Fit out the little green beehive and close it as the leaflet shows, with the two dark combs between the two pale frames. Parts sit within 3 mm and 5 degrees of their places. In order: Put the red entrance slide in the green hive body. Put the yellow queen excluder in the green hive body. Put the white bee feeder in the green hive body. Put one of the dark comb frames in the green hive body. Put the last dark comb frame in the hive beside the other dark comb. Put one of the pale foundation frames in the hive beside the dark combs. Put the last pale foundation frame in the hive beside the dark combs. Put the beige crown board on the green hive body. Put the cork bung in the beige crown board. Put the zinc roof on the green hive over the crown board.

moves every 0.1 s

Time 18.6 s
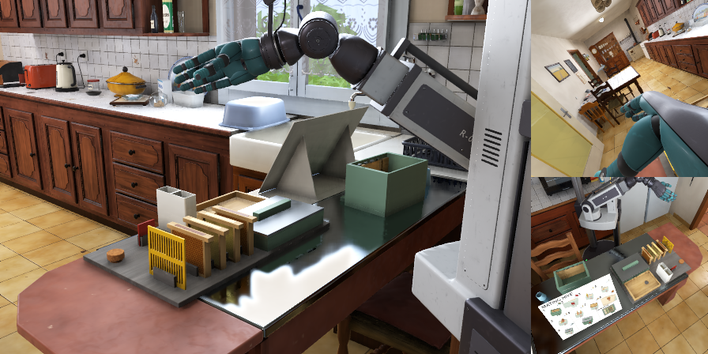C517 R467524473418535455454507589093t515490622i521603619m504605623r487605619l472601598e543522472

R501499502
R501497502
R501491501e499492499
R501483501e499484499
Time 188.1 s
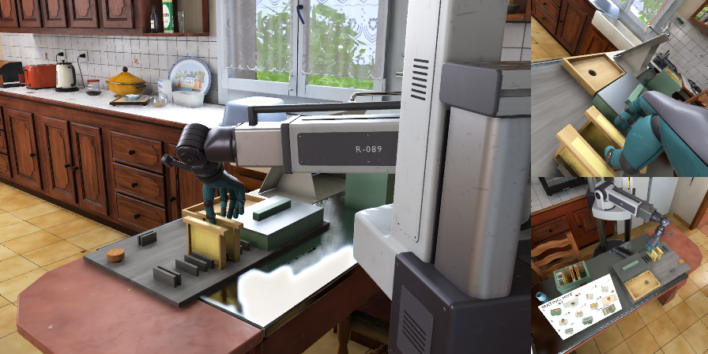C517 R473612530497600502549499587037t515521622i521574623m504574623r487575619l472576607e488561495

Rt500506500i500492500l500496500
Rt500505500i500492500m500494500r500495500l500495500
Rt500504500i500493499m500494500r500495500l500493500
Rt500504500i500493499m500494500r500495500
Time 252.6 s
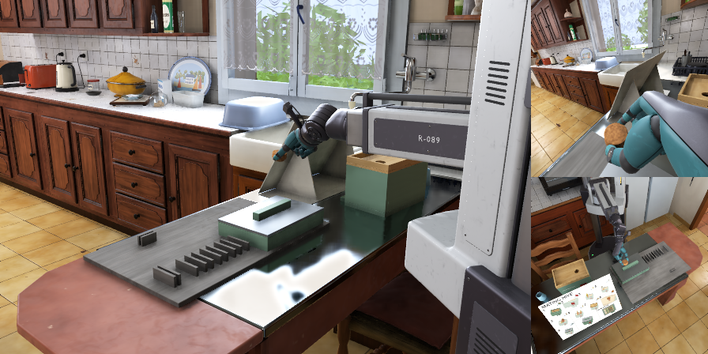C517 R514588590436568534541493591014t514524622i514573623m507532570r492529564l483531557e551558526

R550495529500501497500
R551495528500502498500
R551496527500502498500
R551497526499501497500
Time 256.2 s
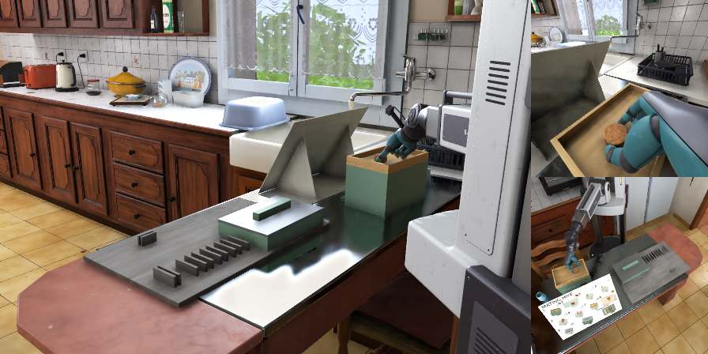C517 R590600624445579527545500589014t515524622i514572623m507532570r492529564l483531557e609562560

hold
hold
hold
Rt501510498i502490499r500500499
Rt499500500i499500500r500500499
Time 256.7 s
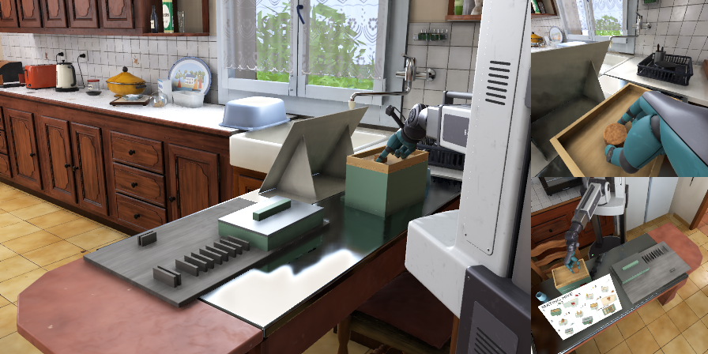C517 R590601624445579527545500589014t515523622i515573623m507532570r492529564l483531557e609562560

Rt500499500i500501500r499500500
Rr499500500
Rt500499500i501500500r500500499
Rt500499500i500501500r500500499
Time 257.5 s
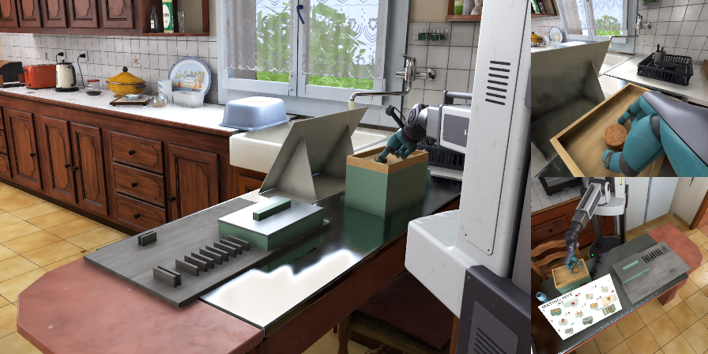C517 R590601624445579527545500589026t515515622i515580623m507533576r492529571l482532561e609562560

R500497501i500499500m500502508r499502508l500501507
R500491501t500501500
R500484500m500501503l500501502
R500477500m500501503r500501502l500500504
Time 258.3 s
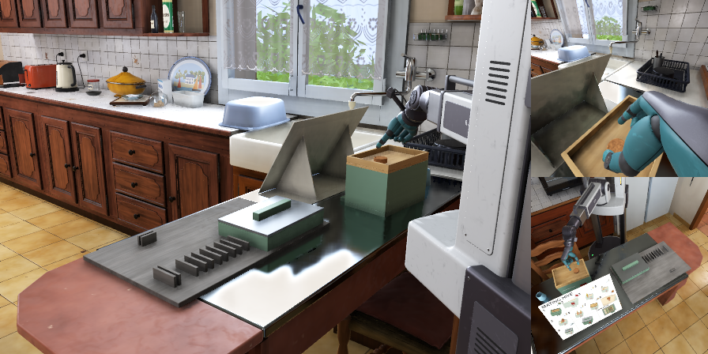C517 R590588624445579527545500589027t515516622i515579623m506536585r491531578l482532570e609552560

Rm500501502
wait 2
Rt500499500i500501500m500500502
Rt500494501i501507500m499506512r500501503l500501502
Rt500485501i501516498m498519526r498508523l499505515
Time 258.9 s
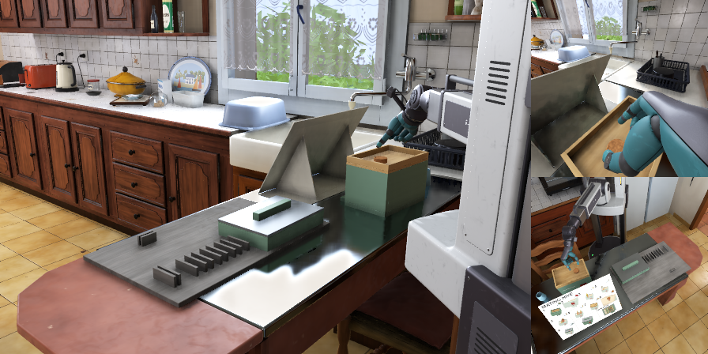C517 R590588624445579527545500590029t515515623i515581623m506537589r491532579l482532570e609551560

Rt500478500i504520497m498547534r495536541l494524531
Rt500480499i504517496m499554525r497564538l490552531
Ri505510498m500544512r498564519l490559516
Rt500494499m500525501l495547499
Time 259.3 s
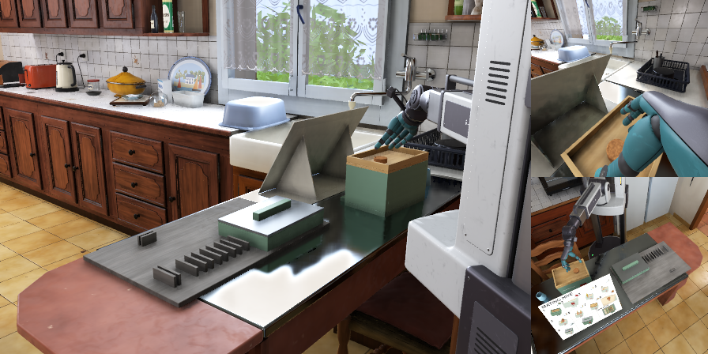C517 R590588624445579527545500590084t515494623i519601620m504584623r487576623l474565605e609552560

Rm500515499r500518496l500520495
Rl501508496
R496498500502499499500t500503500i500497501m500496500r500498499l501498501
R488493500504496498500t500507500i500494502m500489500r500493500l500496502
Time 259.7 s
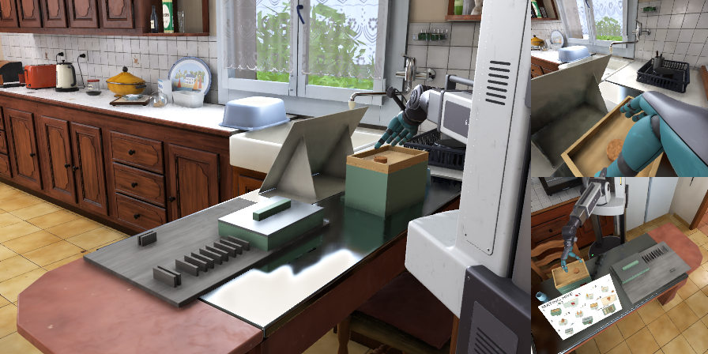C517 R589588624445579528544499590093t515491622i521603619m504604623r487604619l472598600e608551559

R477490499506492496500t500510500i500491503m500488500r500490500
R467491496508488494500t500511500i500490503m500490500r500489500l500495502
R461493493509485493500t500511500i500489502m500490500r500489500l500494502
R458495491509484492500t500511500i500489501m500489500r500489500l500494502
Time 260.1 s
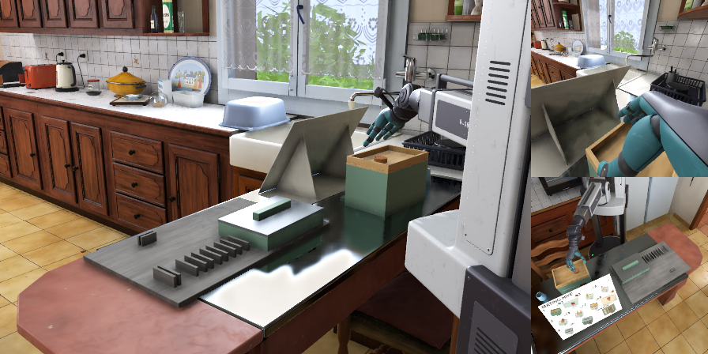C517 R577584622448581528529486595072t515503622i521591622m504589623r487591619l472592603e601551557

R458498490508483492500t500510500i500489501m500489500r500489500
R457500488507483492500t500508500i500489500m500495500r500489500l500497501
R457502486507483492500t500506500i500495500m500495500r500495500l500497501
R457504484506483491500t500506500i500498500m500496500r500495500l500497501
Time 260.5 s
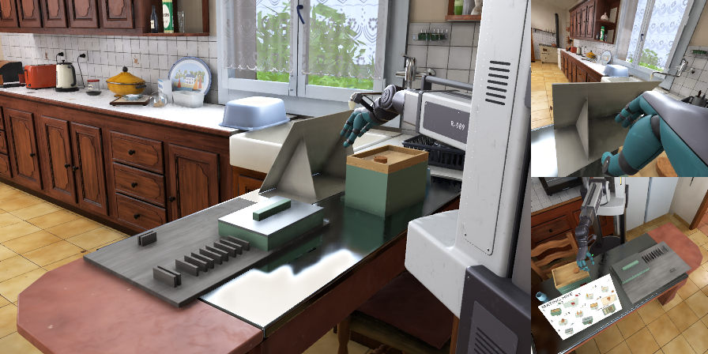C517 R561584618451584525507475597052t515513622i521579623m504580623r487579620l472587605e591552554

R458507482505483491500t500506500i500497500l501496501
R458509481505483491500t501505499i500492500m500497500l501494502
R460510480504483491500t500496500i500499500m500499500l500505499
R461512478503483491500t500498500i500500499l500504499
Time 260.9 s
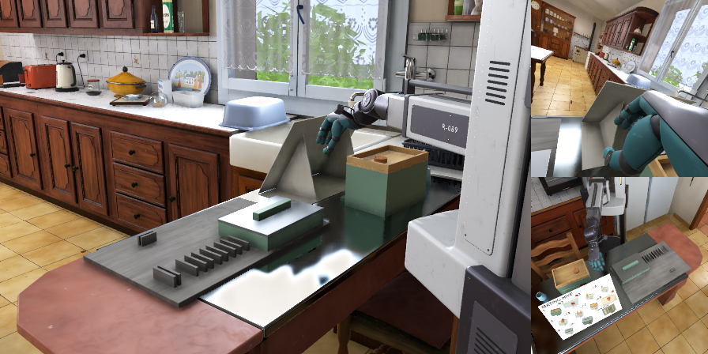C517 R541588609459589520476468592040t515519622i521573623m504575623r487576620l472582606e580553551

R463513477502483491500t500499500i500501500l500501500
R464515476501482490500t501516497i500491499m500496499l500494501
R465517475500482490500t500501500i500500501m500501500l500501500
R467518474500482490500t500502500i500501500m499500500l500501500
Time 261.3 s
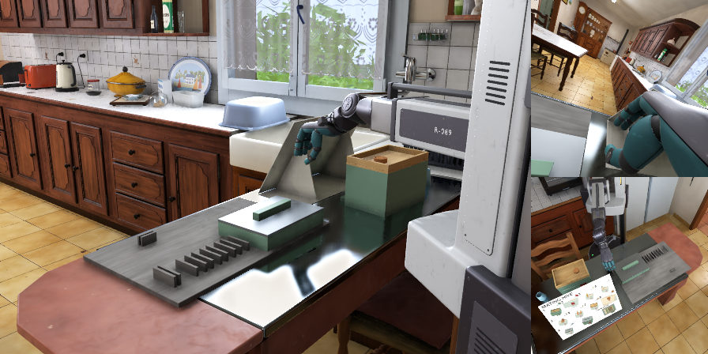C517 R526594599468594514450471582032t516525621i521570623m504573622r487576620l472583606e569555549

R469519473499483490500t499495501i500505500m500502500l500496501
R471520472498483490500m500501500
R473520471497482490500l500494501
R476520471497482491500t500499500
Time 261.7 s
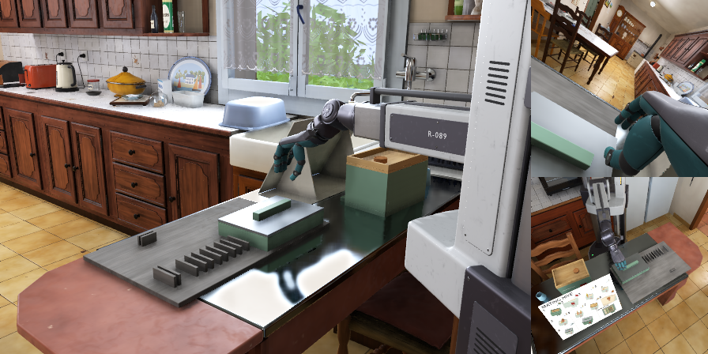C517 R513602586481598506428482567040t515520622i521575623m504575623r487576620l472579607e558558546

R480521471496484491500
R483521472495485491500l501498500
R488519477496488493500
R493517484496491495500
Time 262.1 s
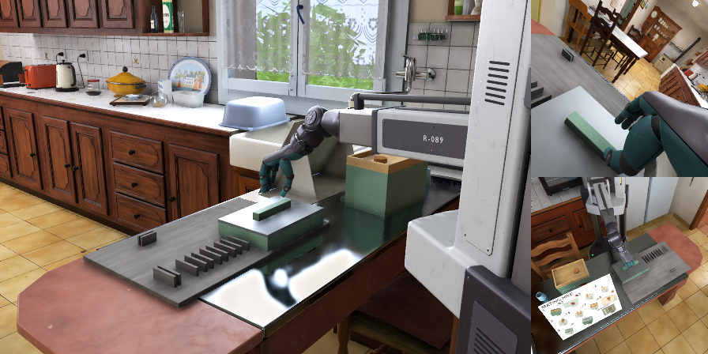C517 R506611575493600498414495550041t515520622i521575623m504575623r487576620l473577607e550562545

R497512490497495497500
R499506496498498498500
hold
hold
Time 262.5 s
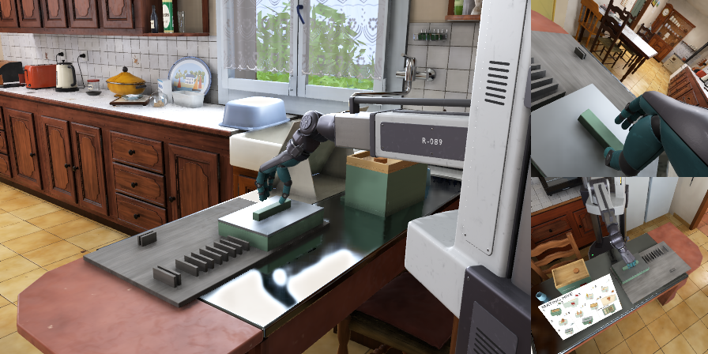C517 R505615572496600495411499547041t515520622i521575623m504575623r487576620l473576607e548563544

hold
hold
R501508501500500501500
R500516501
R500518501
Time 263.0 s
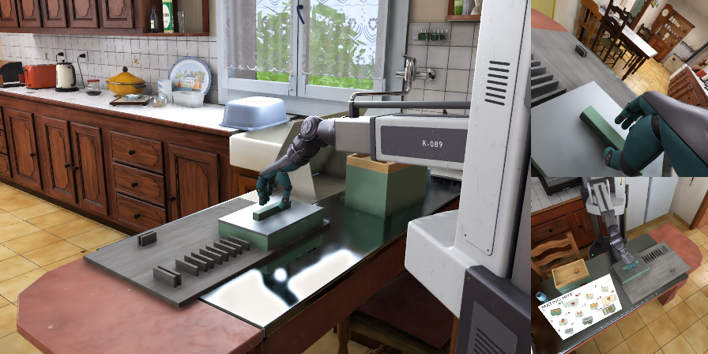C517 R505619572495600495411498547041t515520622i521575623m504575623r487576620l473576607e548566545

R501515502
R501509501
hold
hold
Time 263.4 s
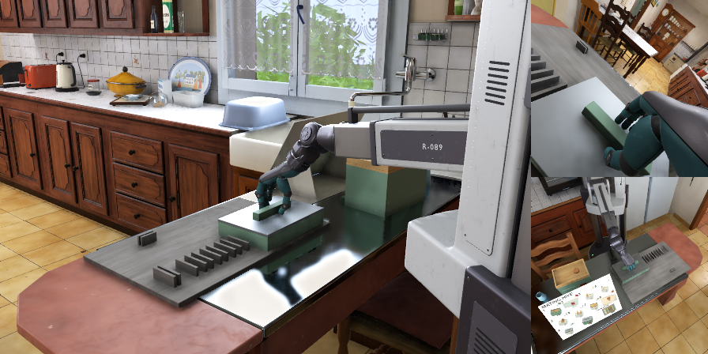C517 R505622572495600495412498547041t515520622i521575623m504575623r487576620l473576607e548570545

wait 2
Rt500502500m500499500r500498500l499492501
R501500501t500505500i500496500m500495500r500495500l499489501
Rr500495500
Rt500504500i500496500m500495500r500495500l500494500
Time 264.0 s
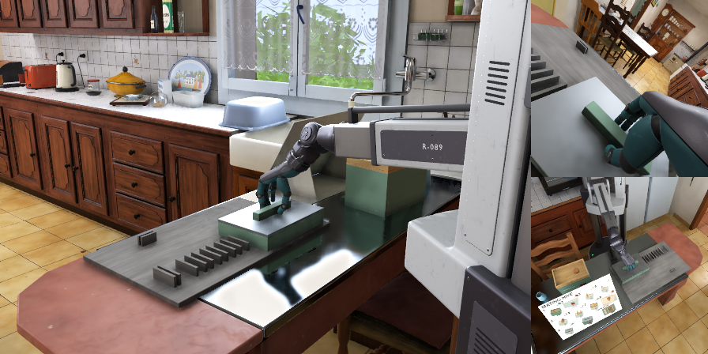C517 R505622572495600495412498547033t515524622i521572623m504571623r487571620l472566608e548570545

Rt500504500i500497500m500495500r500495500l501494500
Rt500504500i500497500m500495500r500495500l501494500
Rt500504500i500497500m500495500r500495500l500494500
Rt500504500i500497500m500495500r500495500l500493499
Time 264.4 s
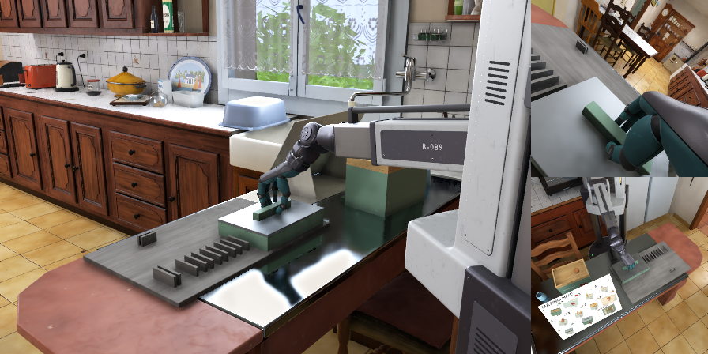C517 R505622572495600495412498547024t515528622i521568623m504565623r487566620l472559608e548570545

Rt500504500i500497500m500495500r500495500l500493499
Rt499500500i500497500m500495500r500495500
Rt500499500i500496500m500495500r500495500l500498500
Ri500496500m500501500r500495500l500501500
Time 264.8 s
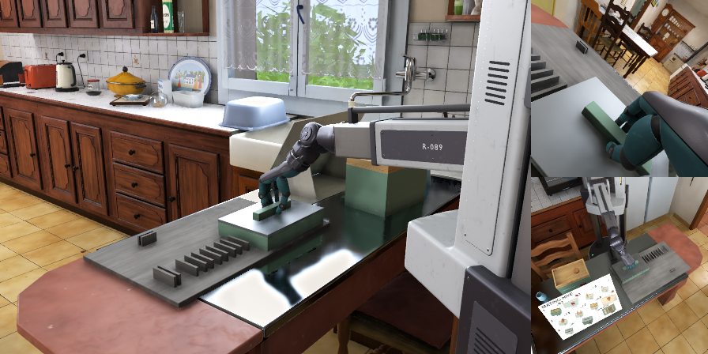C517 R505622572495600495412498547021t515528622i521566623m504561623r487560620l472554607e548570545

Ri500496500m500501500r500494500
Rt501514496i500495499m500496498r500499500l500505501
Rt503525491i499489497m500491497r500499499
Rt504534485i499483495m501489496r500500499
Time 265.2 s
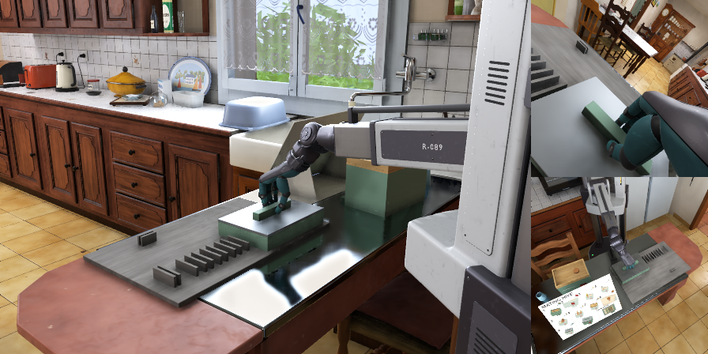C517 R505622572495600495412498547017t516531622i521564623m504561623r487558620l472559608e548570545

Rt503531485r501497498
Rt502524490i500486496m501491497r501495498l501499500
Rt501522492i500487497
Rr500496499
Rt501523491r500497499
R501499501
R501492501
R501484501
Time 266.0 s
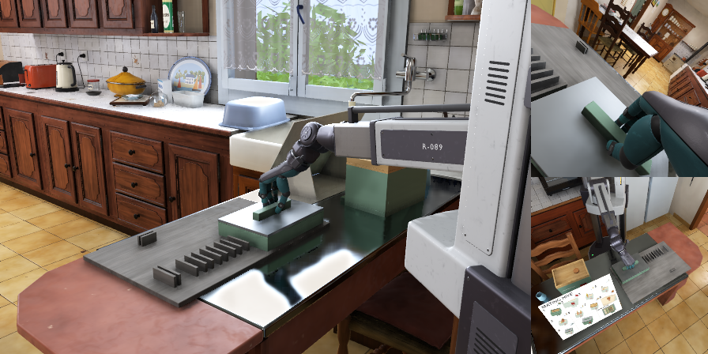C517 R505621572495600495412498547017t516530622i521564623m505561623r487557619l473558608e548569545

R501478501t502526489i499485496m500490496r501496499
R501476500t502529487i499484495m500489495
R501479501t503532485i499482494r501495498
R501485501
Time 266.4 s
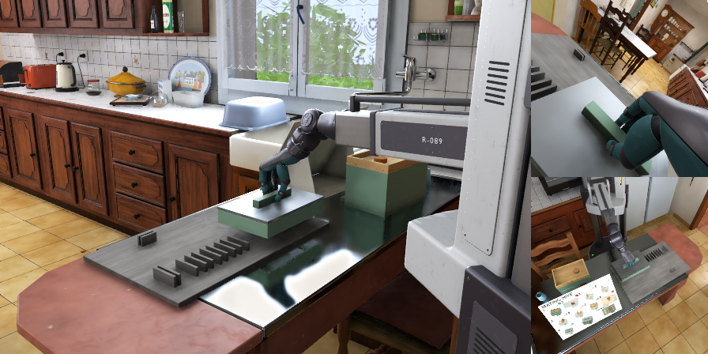C517 R505612572495600495412498547016t516530622i521563623m504560623r488557619l473558608e548562545

R501492501
hold
hold
hold
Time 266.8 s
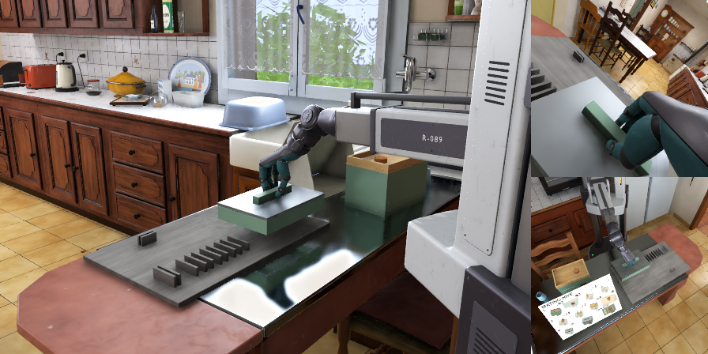C517 R505611572495600495412498547016t516531622i521563623m504560623r488557619l473558608e548560545

R502486502
R506473504
R515463510t502532485m501489495r500497499
R523458516
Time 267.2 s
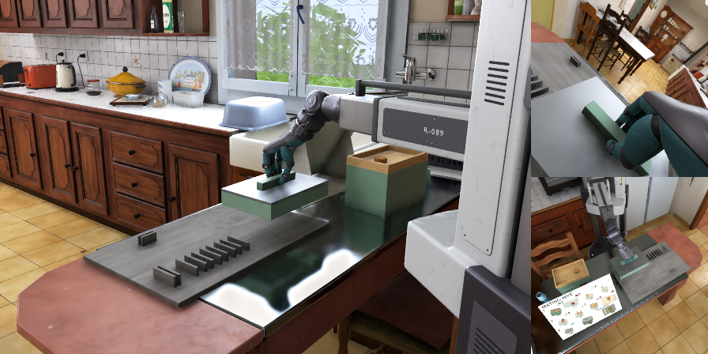C517 R509599575495600495412498547016t516531622i521563623m504560623r488557619l473558608e550553546

R531459522500501500500
R537464525500502500500
R541470528
R543474529500501500500
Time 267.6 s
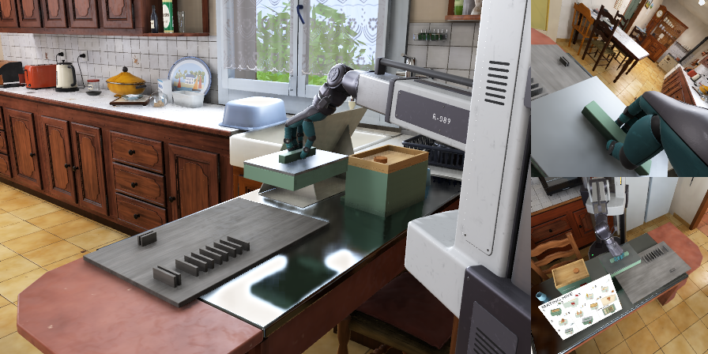C517 R524585585495600495412498548016t516531622i521563623m505560623r487557619l473558608e562540553

R544477530500501500500
R545479531500502500500
R546482531
R546484531499502499500
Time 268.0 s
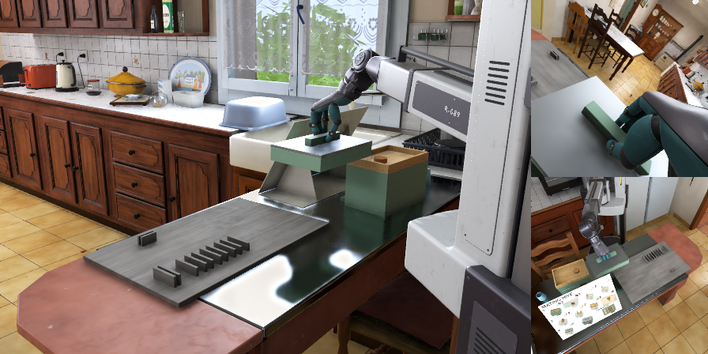C517 R543577597494600495413498550016t516531622i521563623m505560623r487557619l473558608e577533564

R548486532
R547488532500502499500
R548490532
R547492532500502500500
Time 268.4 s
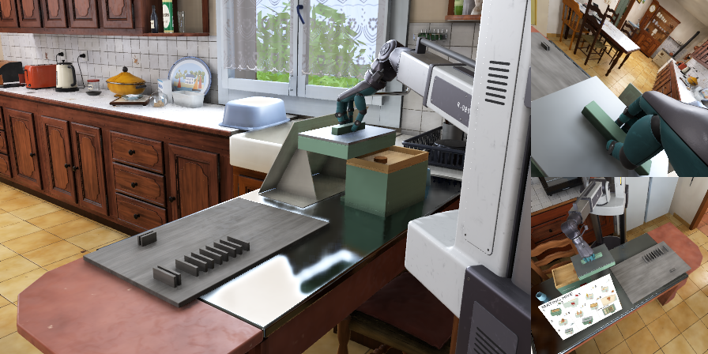C517 R563573610495600495415498552016t516531622i521563623m505560623r487557619l473558608e593529575

R548495532
R548497532500502499500
R548500532
R546504531500502500500
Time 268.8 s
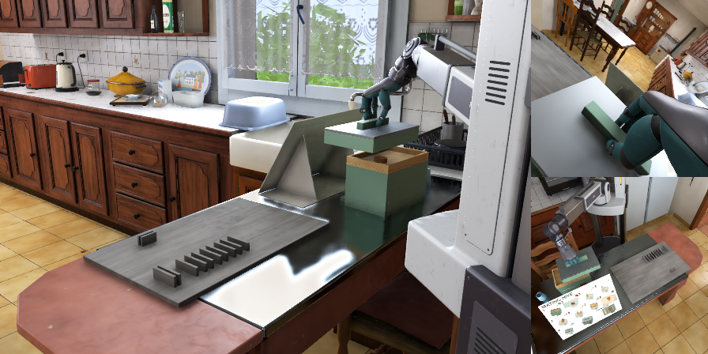C517 R583573623495600495416499554016t516530622i521563623m505560623r487557619l473558608e609528588

R542510528
R537515524500501499500
R525517516500501499500
R513517509
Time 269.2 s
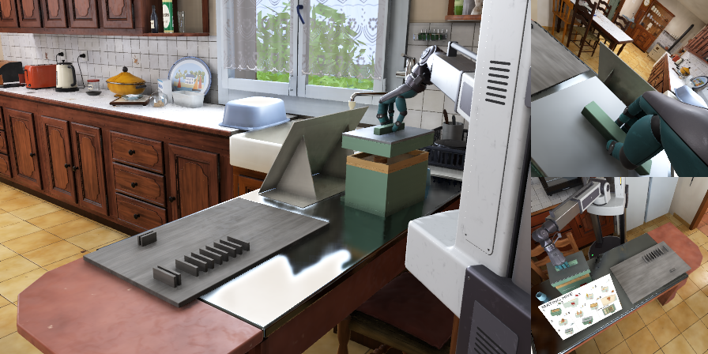C517 R596579631495600494417499555016t516530622i521563623m505560623r487557619l473558608e622533597

R505511503t501532485i499483495m500488494
R502503501
hold
R500498500
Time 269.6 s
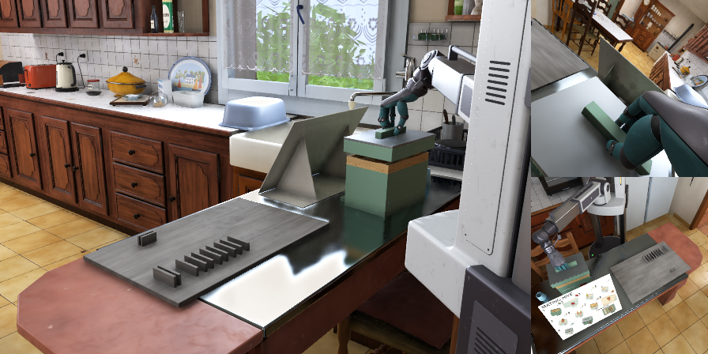C517 R597581632495600495417499556016t516531622i521563623m504560623r487557619l473558608e623535598

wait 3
R500498500
hold
hold
R500499500
hold
R500501500
R499504501500501500500
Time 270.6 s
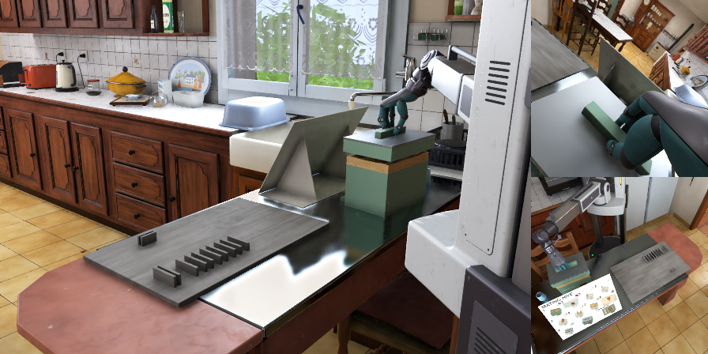C517 R597581632495600495417499556016t516531622i521563623m504560623r487557619l473558608e622535597

R499506501
R499505501
R500504500
R500503500
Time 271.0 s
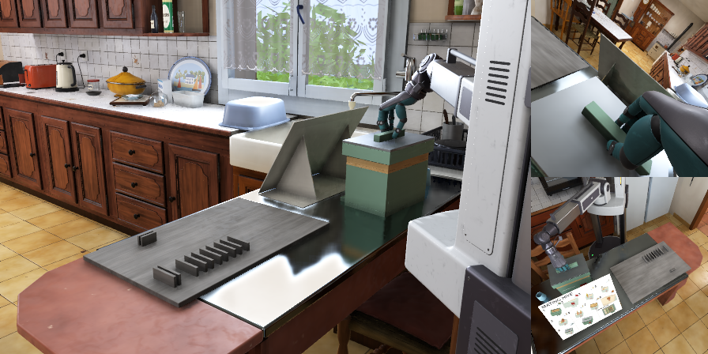C517 R596584632495600495417499556016t516531622i521563623m504560623r487557619l473558608e622538597

R501504500
R501506500
R501505500
hold
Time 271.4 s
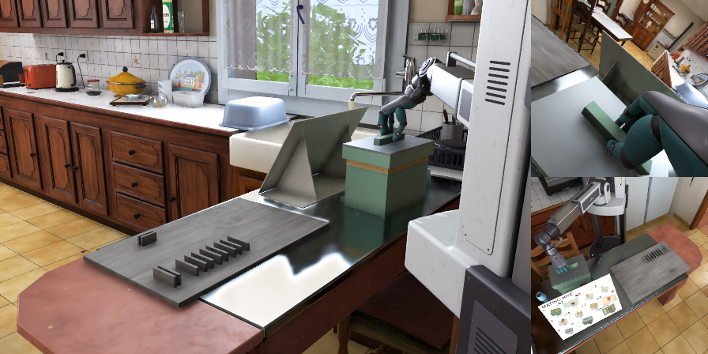C517 R596587632495600495417499556016t516531622i521563623m504560623r487557619l473558608e622540597

R500499500
hold
hold
R500503501
R500508501
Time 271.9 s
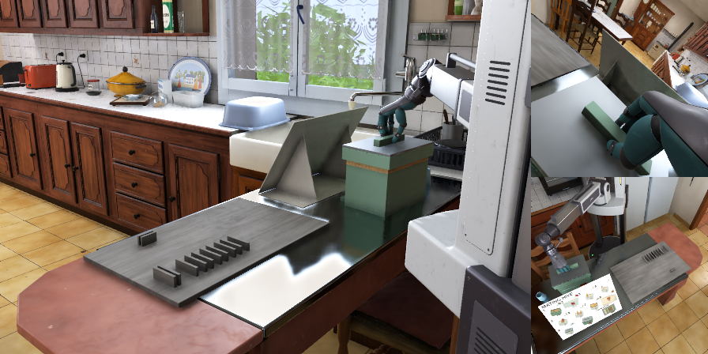C517 R596588632495600495417499556016t516531622i521563623m504560623r487557619l473558608e622540597

R500511501t500532485m501487494r500498500
R501511500
R501510500
R500508500m500487494r501496499
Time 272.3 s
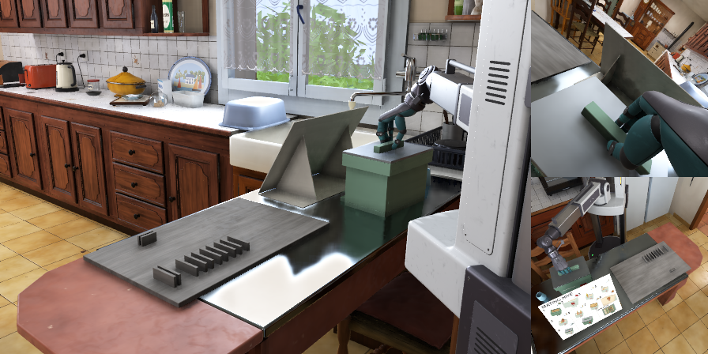C517 R596593632495600495417499556016t515531622i521563623m505560623r487558620l473558608e622545597

R500504500
hold
Rr500498499
hold
R500500500t500525490i500487497m500490496
Rt500509497i500496499m500497498r500499500
Rt500499500i500501500m500501500r501500500
Rr500501500l500501500
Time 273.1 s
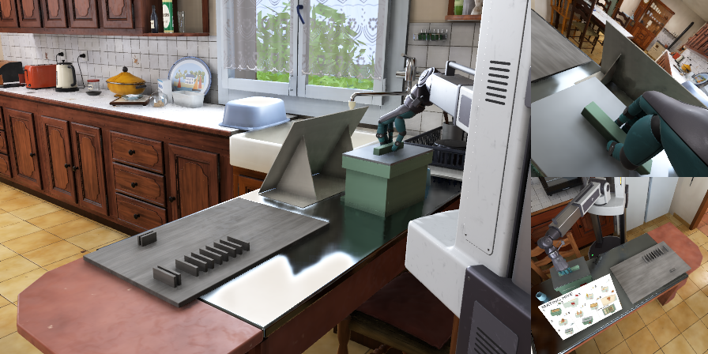C517 R596594632495600495417499556019t515529622i521565623m504561623r487558620l473558608e622546597

Rt500499500m500501500l500502500
Ri500501500r500501500
Rt500498500i500503500m500503500r500503500l500504500
Rt500494500i500507500m500508500r500508500l501506500
Rt500492500i500510500m500510500r500510499l499514500
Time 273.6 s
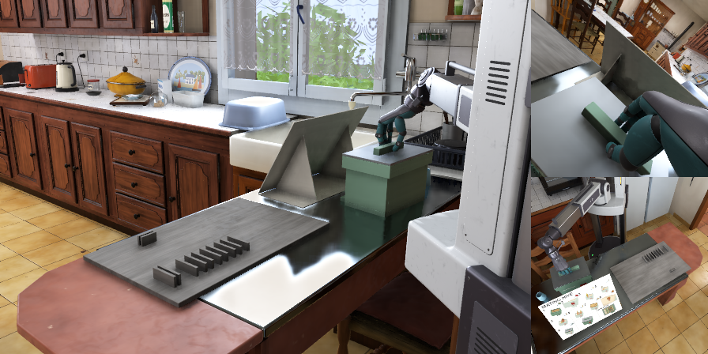C517 R596594632495600495417499556025t515526622i521568623m504565623r487562620l473562608e622546597

Rt500491500i500511500m500512500r500514499l499513500
Rt500491500i500511500m500511500l499515498
Ri500507500r500511500l500511498
Ri500503500
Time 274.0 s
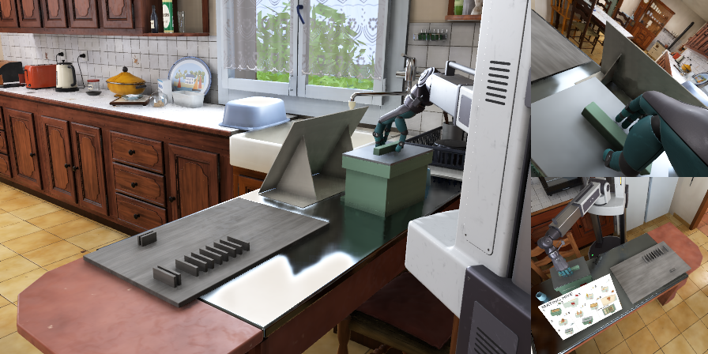C517 R596594632495600495417499556049t515516622i521581623m504579623r487576619l472579607e622546597

Ri500499500
R500499501
R500494501
R500488500
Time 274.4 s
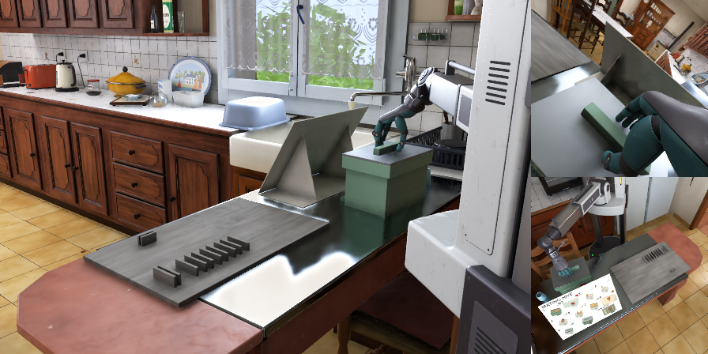C517 R596593632495600495417499556051t515514622i521581623m504580623r487580619l472582606e622545597

R501484500t500501500
R501483500
R501483501
R500481501
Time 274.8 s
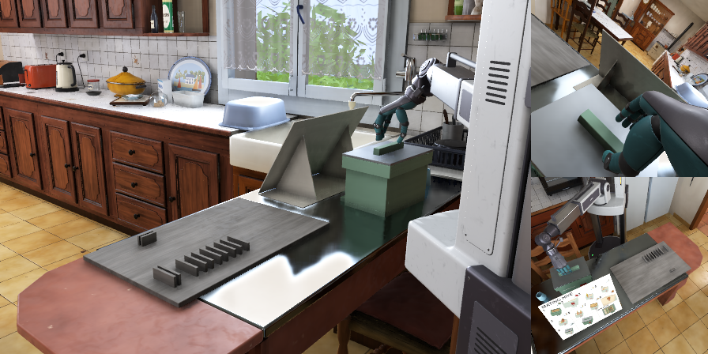C517 R596586632495600495417499556050t515515622i521580623m504580623r487580619l472582606e622539597

R500473501
R500466500
R500462501
R500465501
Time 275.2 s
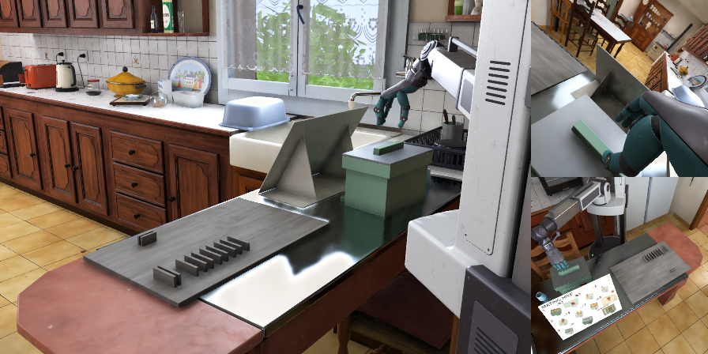C517 R596573632495600495417499556050t515515622i521580623m504580623r487580619l472582606e622528598

R500471501
R501480500
R501490501
hold
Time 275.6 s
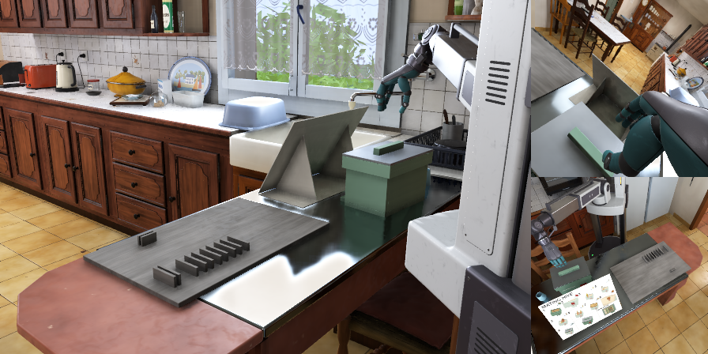C517 R596564632495600495417499556050t515515622i521580623m504580623r487580619l472582606e622520598

hold
R500500500
hold
hold
